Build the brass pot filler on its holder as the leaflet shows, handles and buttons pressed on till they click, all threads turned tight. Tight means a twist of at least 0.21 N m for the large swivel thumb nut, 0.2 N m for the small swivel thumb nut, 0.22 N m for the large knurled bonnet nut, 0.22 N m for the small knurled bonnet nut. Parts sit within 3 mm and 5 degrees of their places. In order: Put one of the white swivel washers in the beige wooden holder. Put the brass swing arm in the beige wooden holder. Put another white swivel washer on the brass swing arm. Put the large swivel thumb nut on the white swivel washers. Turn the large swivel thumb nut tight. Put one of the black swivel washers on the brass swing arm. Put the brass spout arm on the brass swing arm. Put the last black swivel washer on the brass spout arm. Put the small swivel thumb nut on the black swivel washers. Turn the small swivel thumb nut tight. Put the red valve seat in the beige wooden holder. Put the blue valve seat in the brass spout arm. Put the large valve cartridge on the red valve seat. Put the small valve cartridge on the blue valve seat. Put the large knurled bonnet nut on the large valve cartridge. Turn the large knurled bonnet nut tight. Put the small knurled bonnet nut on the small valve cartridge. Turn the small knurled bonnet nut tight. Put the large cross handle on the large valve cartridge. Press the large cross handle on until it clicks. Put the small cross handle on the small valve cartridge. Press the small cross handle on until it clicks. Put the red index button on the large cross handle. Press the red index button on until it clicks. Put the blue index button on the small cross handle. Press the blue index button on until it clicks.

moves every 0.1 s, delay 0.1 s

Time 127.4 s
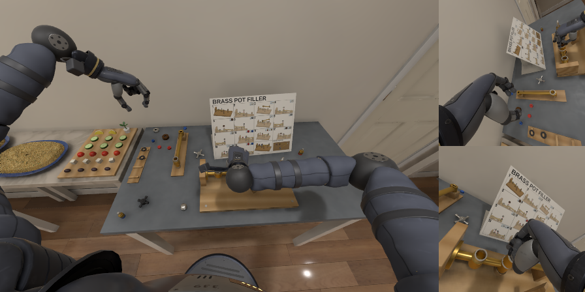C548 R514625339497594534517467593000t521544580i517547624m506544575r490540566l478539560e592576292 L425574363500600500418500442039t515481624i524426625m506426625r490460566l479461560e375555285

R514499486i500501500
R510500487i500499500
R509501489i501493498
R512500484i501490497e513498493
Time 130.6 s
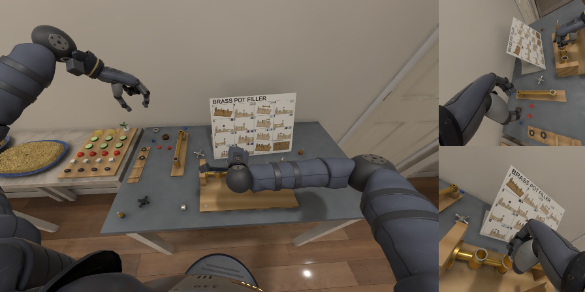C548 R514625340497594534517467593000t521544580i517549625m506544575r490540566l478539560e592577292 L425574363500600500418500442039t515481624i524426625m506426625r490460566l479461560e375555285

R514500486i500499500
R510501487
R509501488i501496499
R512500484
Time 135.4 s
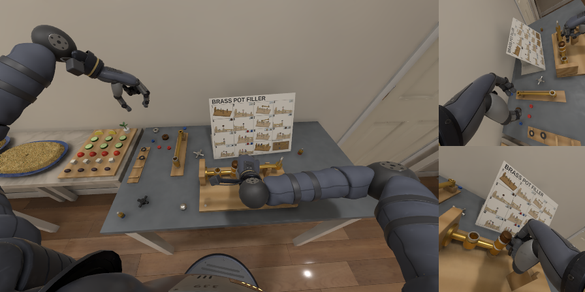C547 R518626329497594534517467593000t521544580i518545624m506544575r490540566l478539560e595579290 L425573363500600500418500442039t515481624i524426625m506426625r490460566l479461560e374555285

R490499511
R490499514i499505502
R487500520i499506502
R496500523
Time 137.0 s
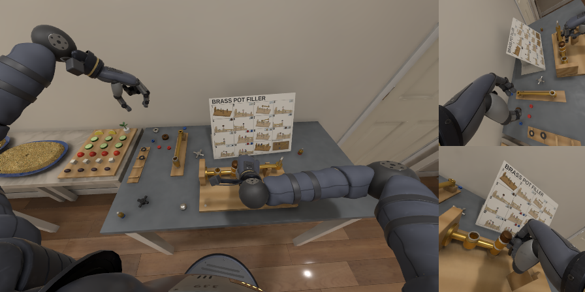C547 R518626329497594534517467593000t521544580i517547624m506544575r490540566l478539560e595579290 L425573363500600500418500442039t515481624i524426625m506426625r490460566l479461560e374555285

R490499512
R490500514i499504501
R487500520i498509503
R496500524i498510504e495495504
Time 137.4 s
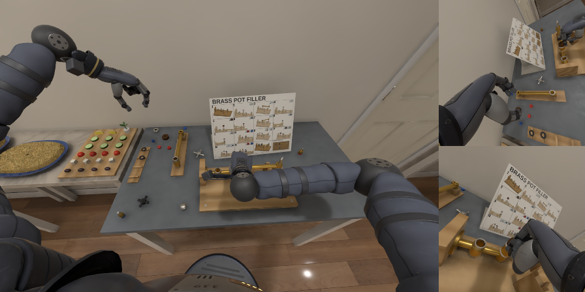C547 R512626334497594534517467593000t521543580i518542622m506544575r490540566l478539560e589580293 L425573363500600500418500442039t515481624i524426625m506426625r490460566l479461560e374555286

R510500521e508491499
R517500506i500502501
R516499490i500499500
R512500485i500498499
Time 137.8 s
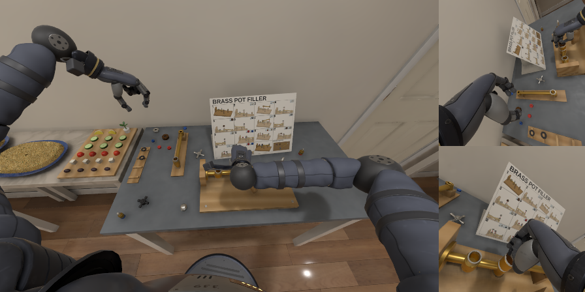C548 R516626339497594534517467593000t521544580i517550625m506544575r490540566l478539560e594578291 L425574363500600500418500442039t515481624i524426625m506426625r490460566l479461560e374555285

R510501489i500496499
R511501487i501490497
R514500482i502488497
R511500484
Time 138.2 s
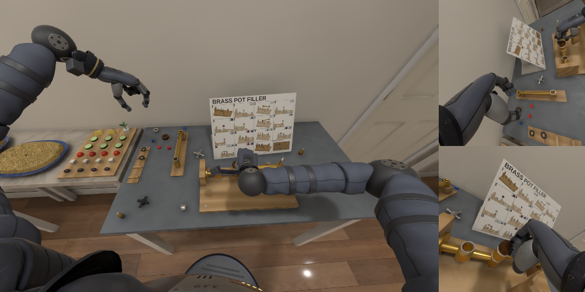C548 R521626334497594534518467593000t521544580i516555627m506544575r490540566l478539560e600578287 L425574363500600500418500442039t515481624i524426625m506426625r490460566l479461560e374555285

R505500492i502491497
R501500498i500501500
Ri500501500e500496502
hold
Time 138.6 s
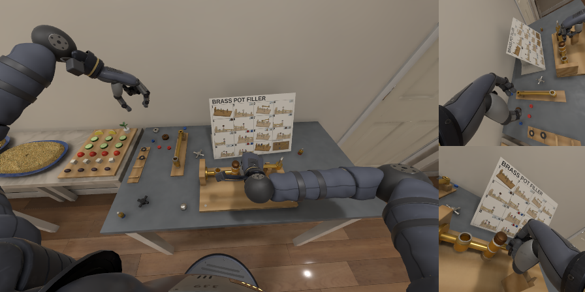C547 R523626331497594534517467593000t521544580i518545624m506544575r490540566l478539560e601578287 L425573363500600500418500442039t515481624i524426625m506426625r490460566l479461560e374555285

Ri499502501
Ri499502501
hold
Ri500502501
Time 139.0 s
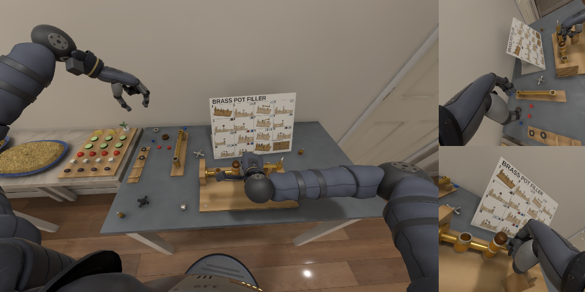C547 R523626331497594534517467593000t521544580i517546624m506544575r490540566l478539560e601577287 L425573363500600500418500442039t515481624i524426625m506426625r490460566l479461560e374555285

hold
hold
R494499495
R486499488
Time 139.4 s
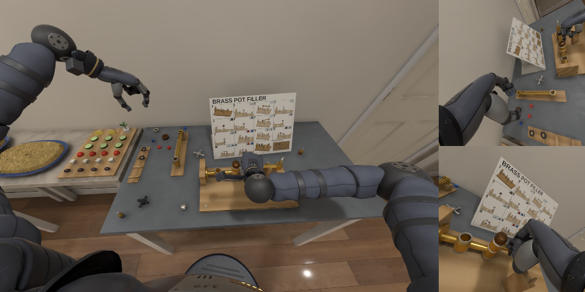C547 R523626331497594534517467593000t521544580i518547624m506544575r490540566l478539560e600578287 L425573363500600500418500442039t515481624i524426625m506426625r490460566l479461560e374555285

R482499493
R484500506
R488500512
R490500512i499503501
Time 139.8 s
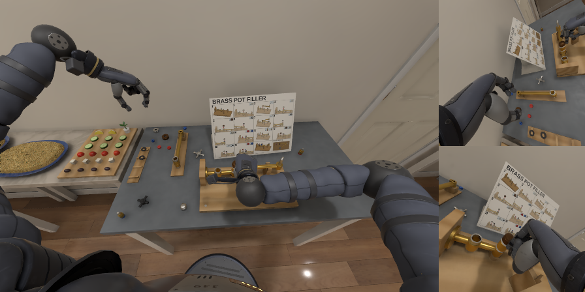C547 R516626331497594534517467593000t521544580i518543623m506544575r490540566l478539560e594580291 L425573363500600500418500442039t515481624i524426625m506426625r490460566l479461560e374555286

R489500515i499506502e488497507
R487500520i498509503
R497500523i498510504
R511501520i499504501
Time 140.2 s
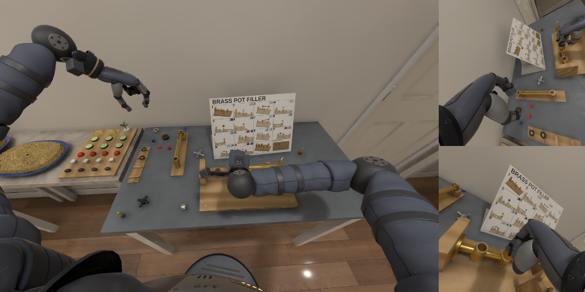C547 R511626337497594534517467593000t521544580i517546624m506544575r490540566l478539560e589579293 L425574363500600500418500442039t515481624i524426625m506426625r490460566l479461560e374555285

R517500507
R515499490i500499500
R511500485e512499494
R509501489i500499500e510496496
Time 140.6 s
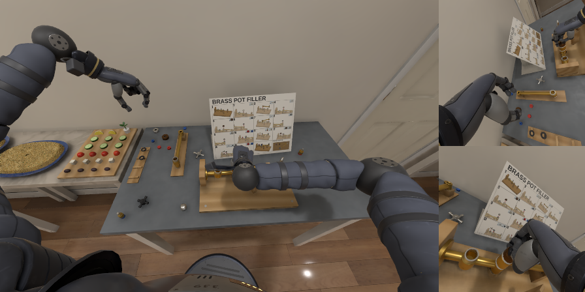C547 R517626338497594534517467593000t521544580i516555626m506544575r490540566l478539560e595578290 L425574363500600500418500442039t515481624i524426625m506426625r490460566l479461560e374555285

R511500488
R515501482i501493498
R506501477i501492498
R491500478i501493498
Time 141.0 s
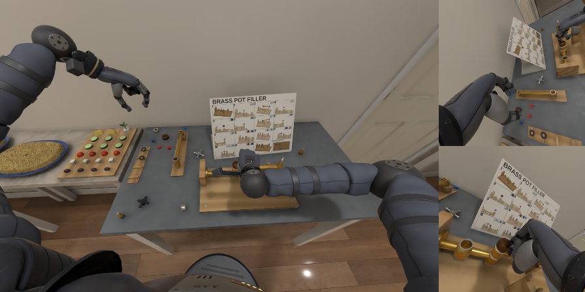C548 R522626332497594534517467593000t521544580i516552626m506544575r490540566l478539560e600578287 L425574363500600500418500442039t515481624i524426625m506426625r490460566l479461560e374555285

R483500492i501496499
R484500507i500498499
R488500513e488497508
R490500512
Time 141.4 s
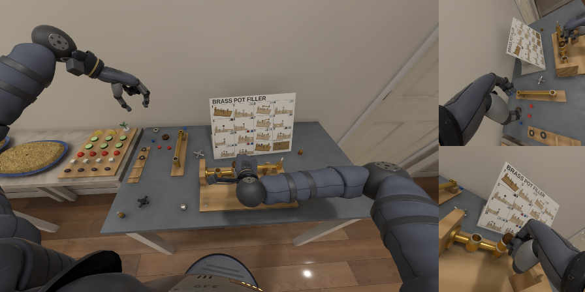C547 R516626330497594534517467593000t521544580i518543623m506544575r490540566l478539560e594580290 L425574363500600500418500442039t515481624i524426625m506426625r490460566l479461560e374555285

R489499515i499503501
R487499521i499505502
R497500524i499506502
R510501520i499504501
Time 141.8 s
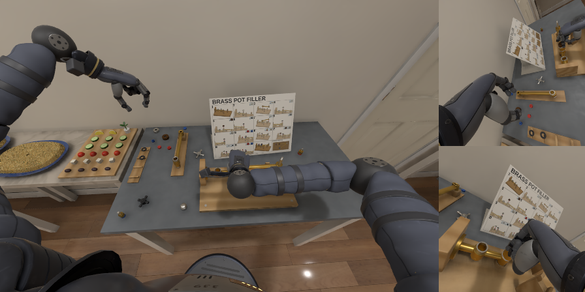C547 R511626337497594534517467593000t521544580i518545624m506544575r490540566l478539560e589580293 L425574363500600500418500442039t515481624i524426625m506426625r490460566l479461560e374555285

R517500506e515493495
R515499490i500502501
R512500485
R510501488i500499500
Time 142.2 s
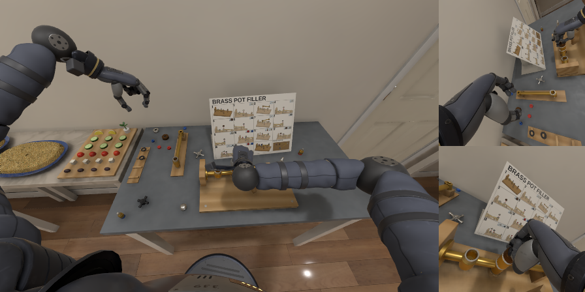C547 R517626338496594534517467593000t521544580i517553626m506544575r490540566l478539560e595578290 L425574363500600500418500442039t515481624i524426625m506426625r490460566l479461560e374555285

R513501486
R517501480i500494498
R507500476i501492498
R491500478i501492497
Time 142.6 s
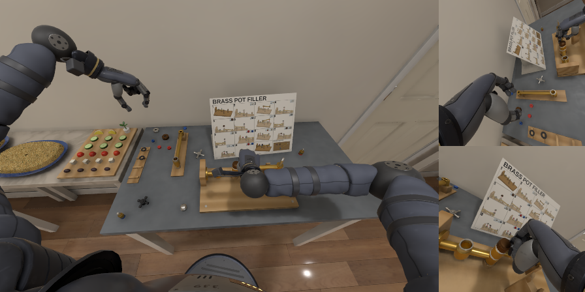C548 R522626332497594534518467593000t521544580i517550625m506544575r490540566l478539560e599579287 L425574363500600500418500442039t515481624i524426625m506426625r490460566l479461560e374555285

R483501491i500499500e485504508
R483501507e484499510
R487500513
R491499512i499504501
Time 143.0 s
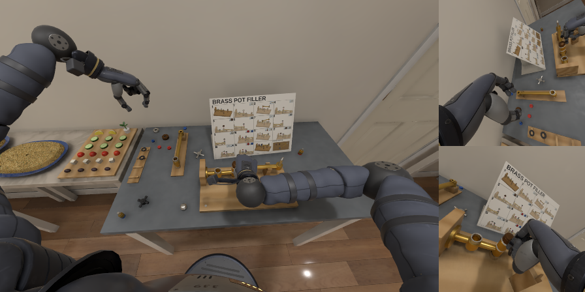C547 R516626330497594534517467593000t521544580i518543623m506544575r490540566l478539560e594580290 L425574363500600500418500442039t515481624i524426625m506426625r490460566l479461560e374555285

R490499515i499507503
R487500520i498510504
R496500522i498512505
R510500521
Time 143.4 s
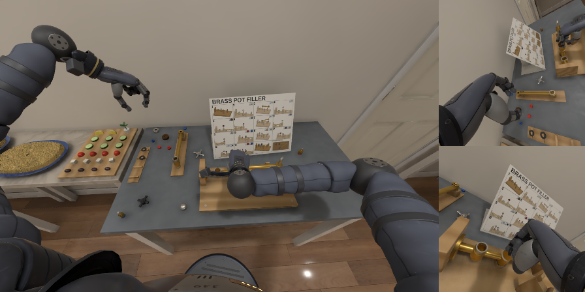C547 R511626337497594534517467593000t521544580i517547624m506544575r490540566l478539560e589580293 L425573363500600500418500442039t515481624i524426625m506426625r490460566l479461560e374555285

R517500507i500501500e515493495
R516499490i500498499
R512499485
R509500489i500498499
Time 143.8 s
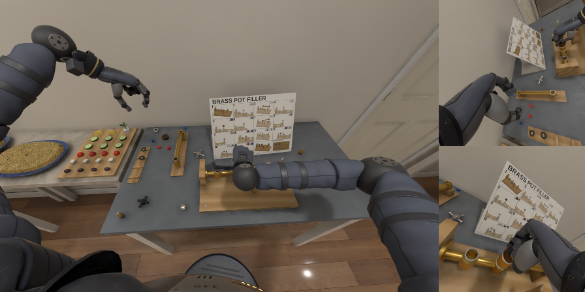C547 R517626338497594534517467593000t521544580i516554626m506544575r490540566l478539560e595578290 L425573363500600500418500442039t515481624i524426625m506426625r490460566l479461560e374555285

R511501488i501494498
R516501482i501492498
R512495483i501491498
R505488492i501492498
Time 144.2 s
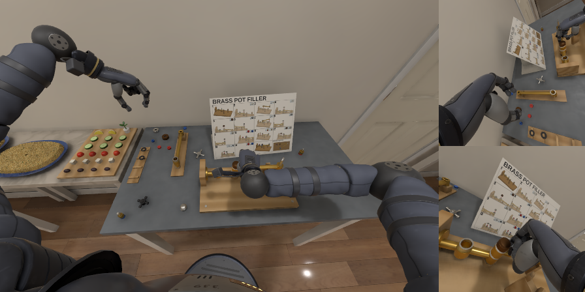C548 R523626332497594534517467593000t521544580i517551625m506544575r490540566l478539560e601578286 L425574363500600500418500442039t515481624i524426625m506426625r490460566l479461560e374555285

R499483500498499499500i501497499e503488503
R496482503496497498500i500499500e501484505
R494486504493494497500e500481506
R493491504490492497500
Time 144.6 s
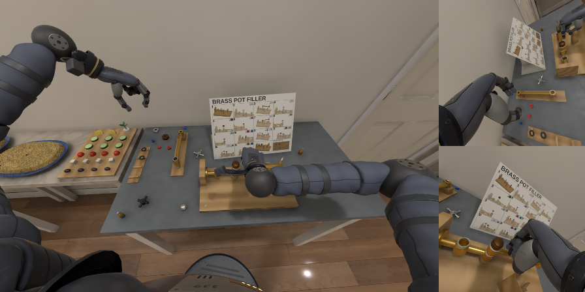C548 R522619332497595530514470595000t521544580i517547624m506544575r490540566l478539560e601572288 L425574363500600500418500442039t515481624i524426625m506426625r490460566l479461560e374555285

R493494505488491497500i500501500
R492496506488490497500
R492497506489490498500
R492498505489491498500
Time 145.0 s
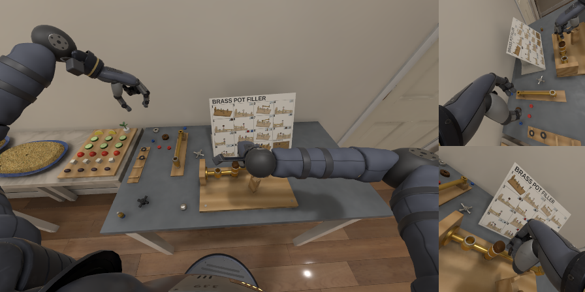C547 R519617334499599513499487599000t521544580i517547624m506544575r490540566l478539560e600566290 L425573363500600500418500442039t515481624i524426625m506426625r490460566l479461560e374555285

R494499503491493499500
R495499502494495500500
R498499502497497500500
R499499501
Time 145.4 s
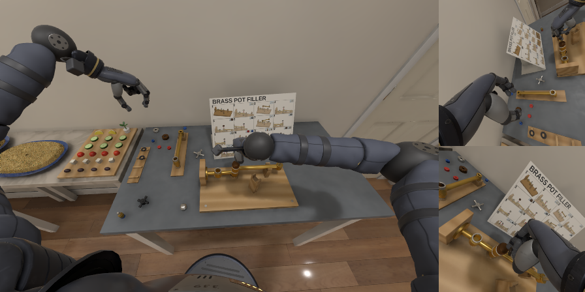C547 R516616335499600501489499599000t521544580i517548624m506544575r490540566l478539560e599564291 L425573363500600500418500442039t515481624i524426625m506426625r490460566l479461560e374555285

R500500500499499500500
hold
hold
hold
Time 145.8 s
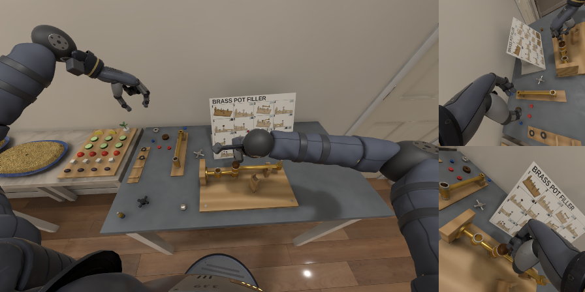C547 R516616335500600500488500599000t521544580i517548624m506544575r490540566l478539560e599564291 L425573363500600500418500442039t515481624i524426625m506426625r490460566l479461560e374555285

hold
Rt500500501i500499500
Rt499500511i499510503m500500506
Rt497488533i500531505m499504525
Rt495461543i502543503m499528545
Rt495449532i505541499m501552542l501500500
Rt497456511i503527496m503552524
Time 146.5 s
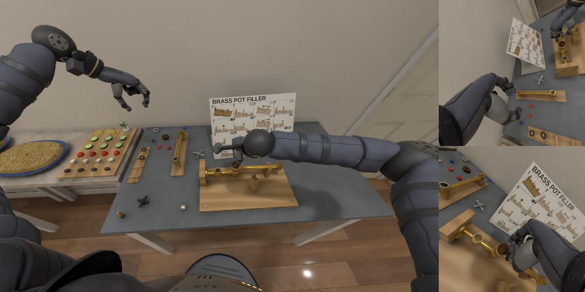C547 R516616335500600500488500599031t517523620i518583629m506556611r490540566l478539560e599564291 L425573363500600500418500442039t515481624i524426625m506426625r490460566l479461560e374555285

Rt499476498i503517496m500535507
Rt500491497i503510497m500518500
hold
Ri502503499
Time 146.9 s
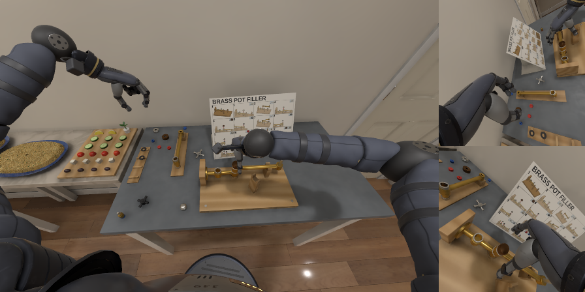C547 R516616335500600500488500599096t515490623i522604625m506604626r490540566l478539560e599564291 L425573363500600500418500442039t515481624i524426625m506426625r490460566l479461560e374555285

hold
Rt500510502i500496501m500496500
Rt500518502i500487501m500488500
Rm500488500
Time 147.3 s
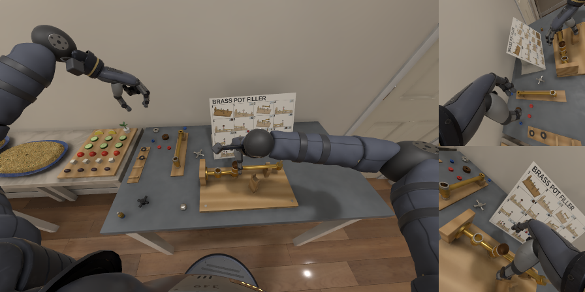C547 R516616335500600500488500599095t515493624i523601626m506604625r490540566l478539560e599564291 L425573363500600500418500442039t515481624i524426625m506426625r490460566l479461560e374555285

Rt500512500m500488500
Rt499511500i500493499m500488500
Rt499514500i500490500m500488500
Rt500507500i500489500m500488500
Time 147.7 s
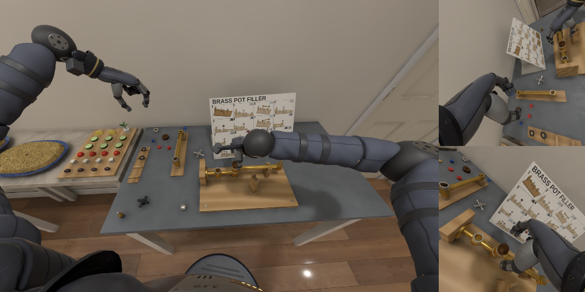C547 R516616335500600500488500599062t515511625i523588626m506587625r490540566l478539560e599564291 L425573363500600500418500442039t515481624i524426625m506426625r490460566l479461560e374555285

Rt500503500i500489500m500488500
Rt500502500i500494500m500495500
Ri500495500m500495500
Rt500503500i500496500m500498500
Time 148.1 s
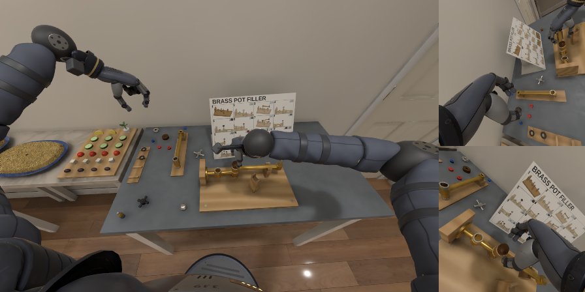C547 R516616335500600500488500599044t515517625i523577626m506576625r490540566l478539560e599564291 L425573363500600500418500442039t515481624i524426625m506426625r490460566l479461560e374555285

Rt500503499
Rt501511498i500493499m500494499r500501498l501501498
R500504500t500501500i501500500m501500500r500501500l501500500
R500509500i500501500m500501500
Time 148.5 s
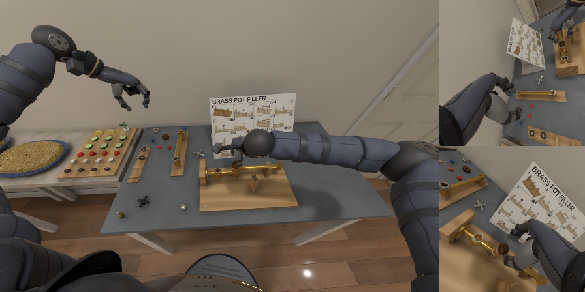C547 R516617335500600500488500599032t515524624i523571625m506571625r490540565l479539559e599565291 L425573363500600500418500442039t515481624i524426625m506426625r490460566l479461560e374555285

R500511499i500503500r500500501l500500501
R500510499
R500510500
R500511500e499503500
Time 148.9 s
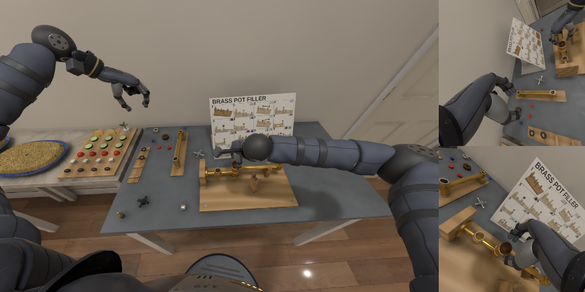C547 R516621335500600500488500599038t515521625i524573625m506573625r490541566l479539560e599568291 L425573363500600500418500442039t515481624i524426625m506426625r490460566l479461560e374555285

R501510500
R501508500
R500505500
R500502500
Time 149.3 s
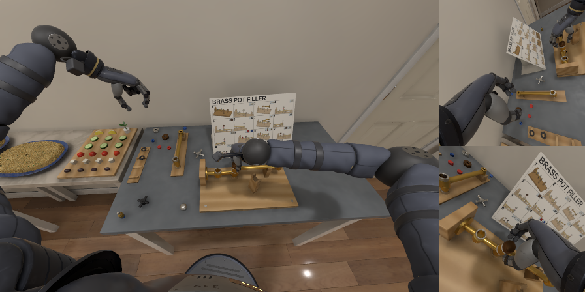C547 R516625335500600500488500599038t515521625i524573625m506573625r490541566l479539560e598569291 L425573363500600500418500442039t515481624i524426625m506426625r490460566l479461560e374555285

hold
Rt500506500i500496500m500496500
Ri500490500m500490500
Rt500506500i500490500m500493500
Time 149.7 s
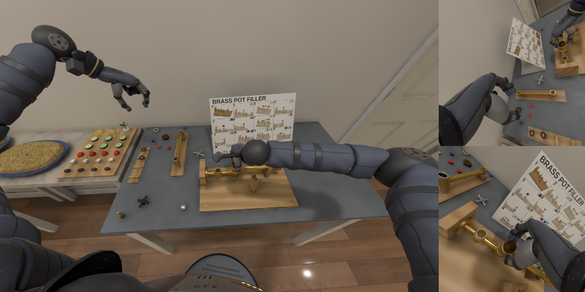C547 R516625335500600500488500599030t515524625i524570625m506570625r490541566l479539560e598569291 L425573363500600500418500442039t515481624i524426625m506426625r490460566l479461560e374555285

Rt500505500i500495500m500495500
Rt501506499m500497499
Rt502518495i499492498m500492497r500500498l500500498
Rt503529489i498486495m499486494r500500497l501500497
Rt503530488i498484494m499485493
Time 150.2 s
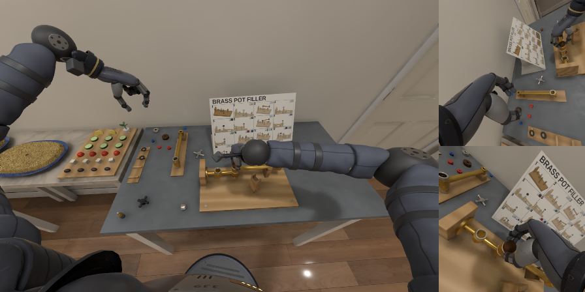C547 R516625335500600500488500599025t515528624i524567626m506567626r490540565l478539559e598569291 L425573363500600500418500442039t515481624i524426625m506426625r490460566l479461560e374555285

Ri497483495m499484494r500500497l501501497
Rt504529489i497483495m500484494r500500497
Rt504530489l500500498
Rt504529489i498484495r500500497l500500498
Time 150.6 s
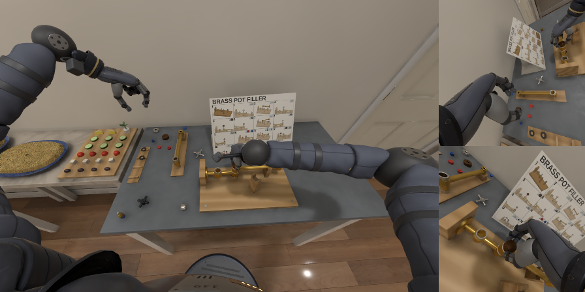C547 R516625335500600500488500599023t514528624i524566626m506567625r490540561l479540555e598569291 L425574363500600500418500442039t515481624i524426625m506426625r490460566l479461560e374555285

R500500500500502499500t503526490i498485495m500486494l500500498
R500500500500509499500t503524492i498487496m500487495r500501497l500501498
R500500499500516500500t503523492i497488496m500488495l500501498
R500500499500519500500t503522493m499488496r500501498
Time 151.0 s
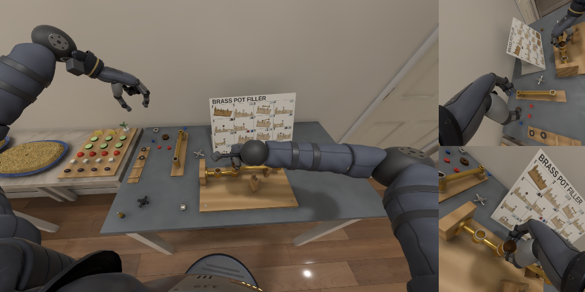C547 R516626335500600500497500600023t513528624i525566625m507567625r490541558l479540553e596570292 L425573363500600500418500442039t515481624i524426625m506426625r490460566l479461560e374555285

R500500500500520500500t505521494i497489497r500501498
R501500500500520500500i498489497l500501499e482503508
R501500499500520500500r499501499
R501500499500520500500
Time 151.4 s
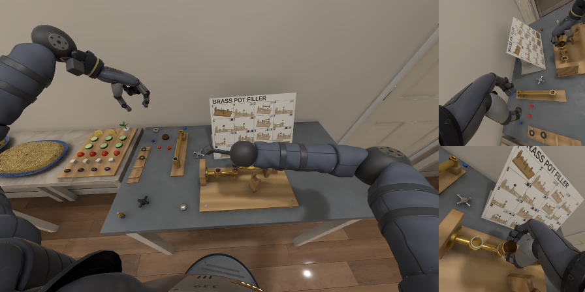C547 R516625335500600500526500597024t512528624i524566625m506567626r490542556l478541551e589572295 L425574363500600500418500442039t515481624i524426625m506426625r490460566l479461560e374555285

R501500500500520500500t507520494r500501499
R501500499500521500500t508520494i498490497m500488495
R501500499500519500500t509520494r500501500e483500506
R501500499499512499500t510519494
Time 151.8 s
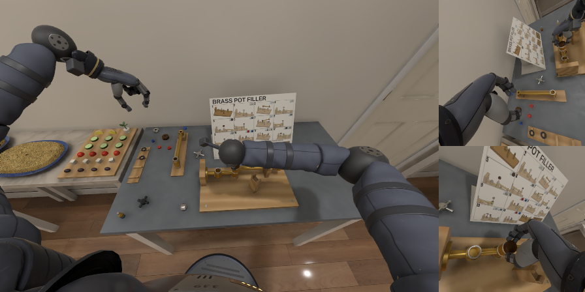C547 R516626335499600501553500585024t511528624i525565625m507568626r490543556l478542551e582574297 L425574363500600500418500442039t515481624i524426625m506426625r490460566l479461560e374555285

hold
R501500499500501500500t511520494
Rt511522493i497489497m499487495
Rt510524492m498486494
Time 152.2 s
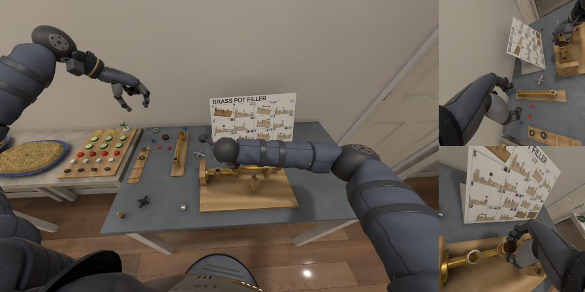C548 R516626335500600500559500581024t514527624i525565625m507567626r490543556l478542551e580574298 L425574363500600500418500442039t515481624i524426625m506426625r490460566l479461560e374555285

Rt508526491i497488496m498485494
Rt506520494i498491497m499489496
Rt502506499i500497499m501496499
Rt500499500i500501500m501501500
Rt500498500i500502500m500502500
Rt500497500i500503500m500503500
